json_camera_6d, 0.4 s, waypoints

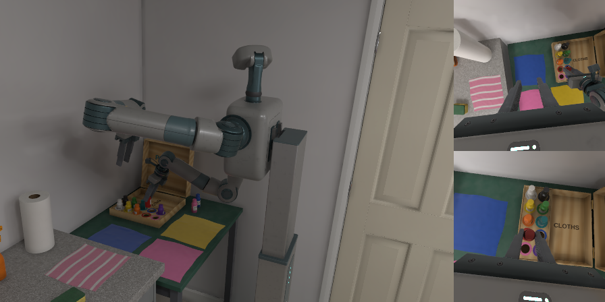R -412 244 2021, -45 78 44, 39 -27 88, 30. L -459 44 1707, -30 86 41, 36 -29 88, 42. Base. Camera 1073, 6 -94 -34
{"right": {"position": [-0.412, 0.244, 2.021], "rotation": [-0.804, -0.566, 0.182, 0.389, -0.270, 0.881], "gripper": 0.030}, "left": {"position": [-0.459, 0.044, 1.707], "rotation": [-0.881, -0.415, 0.226, 0.364, -0.292, 0.884], "gripper": 0.042}, "base": [0.000, 0.000, 0.000]}

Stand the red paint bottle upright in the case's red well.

{"right": {"position": [-0.423, 0.280, 2.031], "rotation": [-0.812, -0.562, 0.158, 0.360, -0.269, 0.893], "gripper": 0.027}, "left": {"position": [-0.458, 0.044, 1.707], "rotation": [-0.881, -0.416, 0.226, 0.364, -0.292, 0.884], "gripper": 0.042}, "base": [0.000, 0.000, 0.000]}
